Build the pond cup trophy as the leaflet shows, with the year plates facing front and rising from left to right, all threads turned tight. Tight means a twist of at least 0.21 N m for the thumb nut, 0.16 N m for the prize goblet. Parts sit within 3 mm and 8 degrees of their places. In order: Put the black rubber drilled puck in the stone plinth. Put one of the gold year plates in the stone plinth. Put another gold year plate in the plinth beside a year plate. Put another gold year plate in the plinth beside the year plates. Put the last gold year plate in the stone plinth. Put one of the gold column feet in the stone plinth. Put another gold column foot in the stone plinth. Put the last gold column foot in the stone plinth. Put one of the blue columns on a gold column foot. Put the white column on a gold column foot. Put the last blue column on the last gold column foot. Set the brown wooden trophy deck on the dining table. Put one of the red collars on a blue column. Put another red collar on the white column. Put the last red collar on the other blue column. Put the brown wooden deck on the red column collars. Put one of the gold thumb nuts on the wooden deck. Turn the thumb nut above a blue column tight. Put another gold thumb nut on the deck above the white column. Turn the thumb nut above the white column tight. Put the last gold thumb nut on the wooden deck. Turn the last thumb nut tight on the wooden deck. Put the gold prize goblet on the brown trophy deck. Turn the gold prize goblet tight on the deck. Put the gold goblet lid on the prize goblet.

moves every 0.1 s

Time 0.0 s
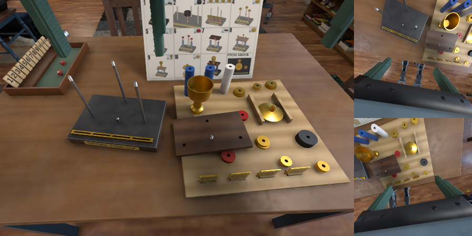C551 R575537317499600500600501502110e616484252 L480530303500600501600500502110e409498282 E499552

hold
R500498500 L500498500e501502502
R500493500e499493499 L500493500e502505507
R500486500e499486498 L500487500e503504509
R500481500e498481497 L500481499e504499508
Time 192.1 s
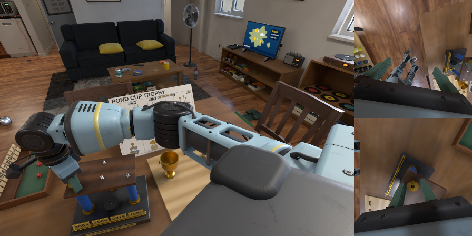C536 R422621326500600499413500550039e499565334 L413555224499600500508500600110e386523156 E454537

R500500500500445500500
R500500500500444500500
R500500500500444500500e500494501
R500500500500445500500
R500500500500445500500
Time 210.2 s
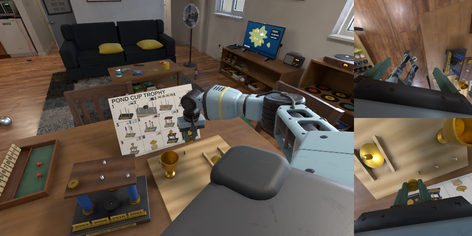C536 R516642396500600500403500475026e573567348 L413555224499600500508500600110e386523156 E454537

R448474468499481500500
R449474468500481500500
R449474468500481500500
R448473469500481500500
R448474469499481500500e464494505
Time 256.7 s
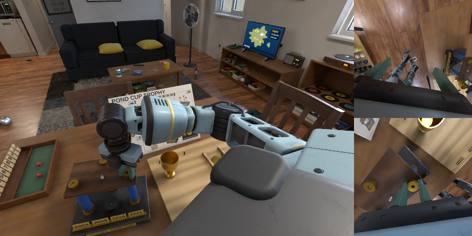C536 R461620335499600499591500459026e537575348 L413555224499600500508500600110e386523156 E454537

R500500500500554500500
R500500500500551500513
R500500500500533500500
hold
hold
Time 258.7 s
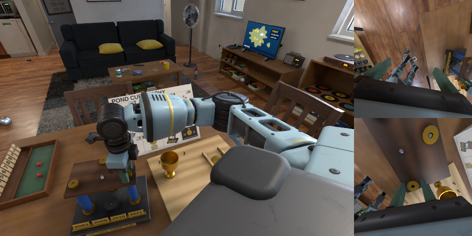C536 R461620335500600499488501599039e537568350 L413555224499600500508500600110e386523156 E454537

R500500500500444500500
R500500500500444500500
R500500500500445500500e499493502
R500500500500445500500
R500500500500444500500
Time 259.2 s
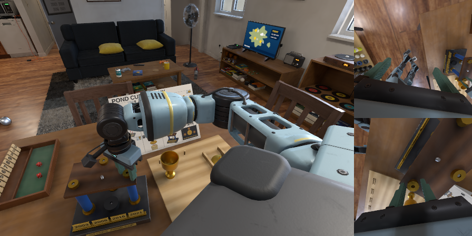C536 R461620334500600499408500540039e537565351 L413555224499600500508500600110e386523156 E454537

R500499500500444500500
R500500500500445500500
R500500500500445500500e500493501
R500500500500444500500
R500500500500444500500
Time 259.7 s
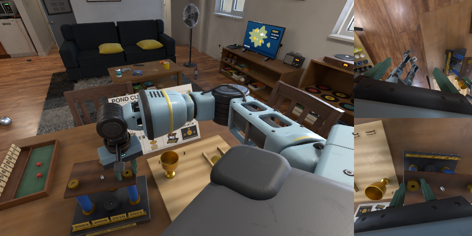C536 R461620335500600500419500441039e537562351 L413555224499600500508500600110e386523156 E454537

R500501500500445500500
R500500500500445500500
R500500500499444500500e500494501
R500500500499448500476
R500499500500468501500
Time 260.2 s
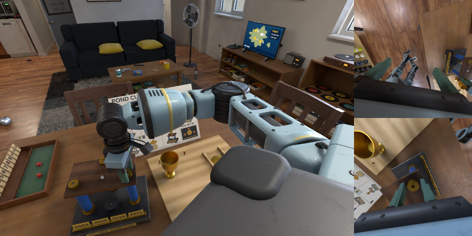C536 R461620335500600499503499400031e537561352 L413555224499600500508500600110e386523156 E454537

R500500500500488500500
R500500500
hold
hold
R500500500500523500500
R500500500500546500500
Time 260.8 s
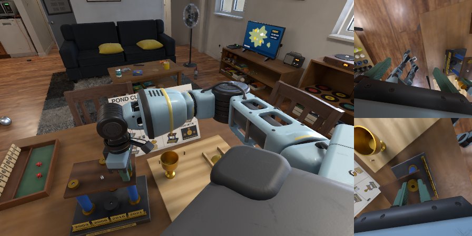C536 R461620335500600499504499400026e537561352 L413555224499600500508500600110e386523156 E454537

R500500500500555500500
R500500500501556500500e500501500
R500500500501556500500
R500500500500556500500
R500500500500555500500
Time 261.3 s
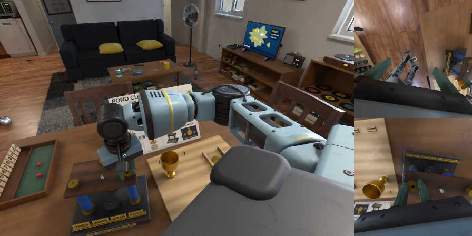C536 R461620334500600499411499454026e537563351 L413555224499600500508500600110e386523156 E454537

R500500500500555500500
R500500500500556500500e499502499
R500500500500556499500
R500500500500556499500
R500500500500556500500
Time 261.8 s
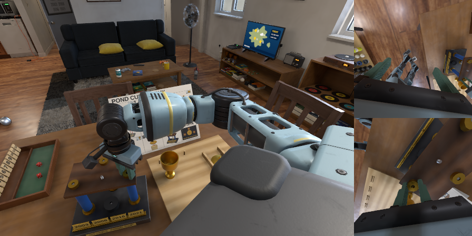C536 R461620335500600499410500543026e537566351 L413555224499600500508500600110e386523156 E454537

R500500500500556500500e500503499
R500500500500555499500
R500500500500555500500
R500500500500556500500
R500500500500556500500
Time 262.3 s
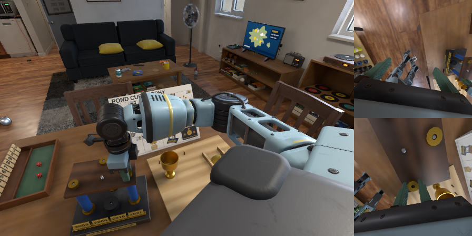C536 R461620335500600499502501600026e537569350 L413556224499600500508500600110e386523156 E454537

R500500500500556500500e500503499
R500500500500556500500
R500500500500555500500
R500500500500555500500
R500500500500556500500e499505499
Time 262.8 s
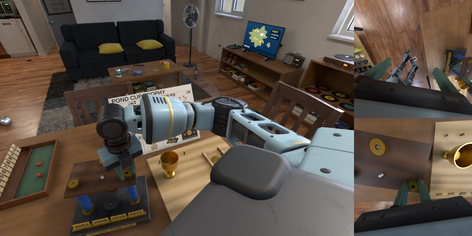C536 R461620335500600499587501550026e537572349 L413556224499600500508500600110e386523156 E454537

R500500500500556500500
R500500500500556500500
R500500500500556500500
R500500500500555500500e499506498
R500500500500555500500
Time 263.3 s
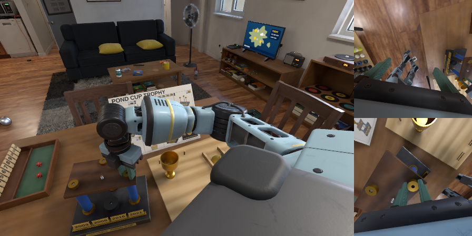C536 R461620335499600499587500450026e537575348 L413555224499600500508500600110e386523156 E454537

R500500500500552500513
R500500500500533500500
R500500500500512500500
hold
R500501500500496500500
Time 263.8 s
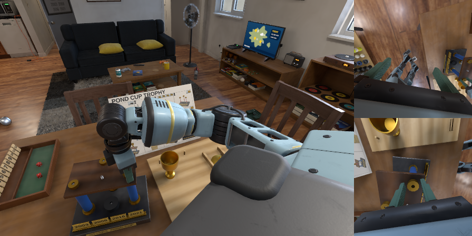C536 R461620335499600499552500415039e537577347 L413555224499600500508500600110e386523156 E454537

R500501500500477500500
R500500500500456500500e500491503
R500499500500446500500
R500499500500445500500
R500501500499445500500
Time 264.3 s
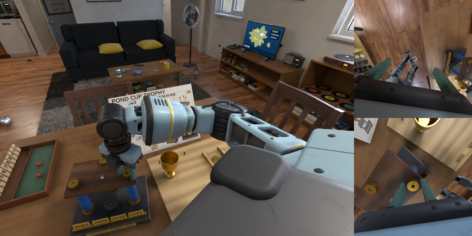C536 R461620335499600499596500473039e537574348 L413555224499600500508500600110e386523156 E454537

R500500500500444500500e500491503
R500500500500444500500
R500500500500444500500
R500500500500445500500
R500499500500445500500
